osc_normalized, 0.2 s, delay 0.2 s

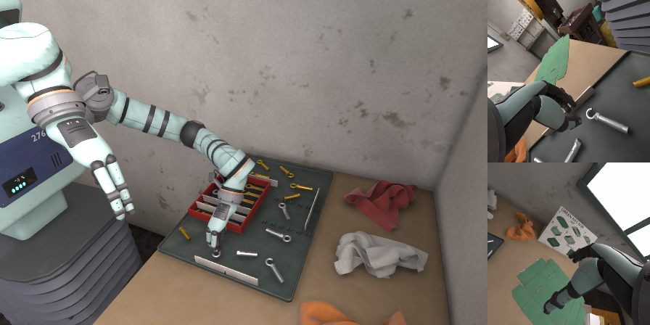R 437 -98 1183, 0 0 -100, 89 -45 0, 81, tips 13 -10 103, 18 89 104, 3 90 105. L 483 110 864, -1 0 -100, 9 100 0, 17, tips 13 -24 105, 20 -54 105, 5 -54 105. Camera 734 -326 1439, -30 77 -56, 94 34 -4

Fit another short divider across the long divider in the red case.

[0.000, 0.000, 0.000, 0.000, 0.000, 0.000, -1.00, 0.000, 0.000, 0.000, 0.000, 0.000, 0.000, 0.000, 0.000, 0.000, 0.009, -0.042, -0.045, 0.005, -0.001, 0.006, 0.57, 0.000, 0.000, 0.000, 0.000, 0.000, 0.000, 0.000, 0.000, 0.000]
